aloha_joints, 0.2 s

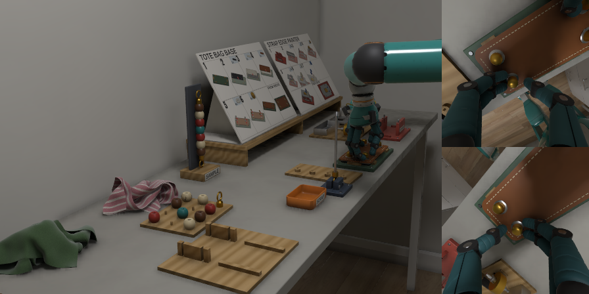R joints 75 57 -60 108 82 -97 23, 429 -189 41, -9 -7 -99, 73 67 -12, 25, tips 0 -23 146, 12 19 146, -12 20 145. L joints 101 32 -85 96 -86 73 -50, 410 -42 42, -8 -10 -99, -68 -72 13, 27, tips 0 23 145, 12 -21 146, -12 -21 146. Torso joints 455. Base. Camera 273 1489 484, 34 -90 -27, -94 -35 -3
[1.755, 0.556, -1.479, 1.667, -1.506, 1.272, -0.870, 0.21, 0.000, 0.023, 0.145, 0.012, -0.021, 0.146, -0.012, -0.021, 0.146, 1.317, 0.994, -1.054, 1.891, 1.429, -1.686, 0.405, 0.20, 0.000, -0.023, 0.146, 0.012, 0.019, 0.146, -0.012, 0.020, 0.145, 0.455, 0.000, 0.000, 0.000]

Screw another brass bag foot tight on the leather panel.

[1.824, 0.521, -1.530, 1.692, -1.548, 1.305, -0.748, 0.22, 0.000, 0.021, 0.145, 0.012, -0.022, 0.147, -0.012, -0.022, 0.147, 1.273, 1.062, -1.013, 1.980, 1.394, -1.597, 0.379, 0.22, 0.000, -0.020, 0.146, 0.012, 0.022, 0.148, -0.012, 0.023, 0.148, 0.455, 0.000, 0.000, 0.000]
